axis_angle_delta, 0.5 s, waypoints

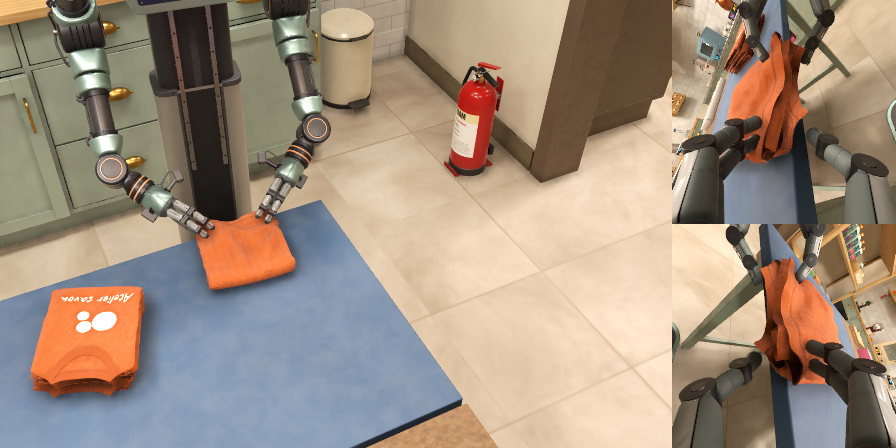R 259 -71 5, 58 68 -45, 61 0 79, 49, tips 0 -33 145, 12 32 147, -12 35 146. L 255 63 5, 57 -69 -45, -62 0 -79, 48, tips 0 33 146, 12 -32 146, -12 -32 147. Base. Camera 1493 -191 1162, -69 24 -68, 32 95 1

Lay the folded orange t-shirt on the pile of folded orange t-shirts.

right position: 0.1 0.0 -0.5; rotation: -0.96 0.29 0.00 0.5; gripper: 4.9; thumb: 0.0 0.0 0.0; index: 0.0 0.0 0.0; middle: 0.0 -0.2 0.0
left position: 0.1 -0.1 -0.4; rotation: 0.94 -0.35 0.01 0.5; thumb: 0.0 0.1 0.0; index: 0.0 -0.1 0.0; middle: 0.0 0.0 0.0
base: 0.0 0.0 0.0
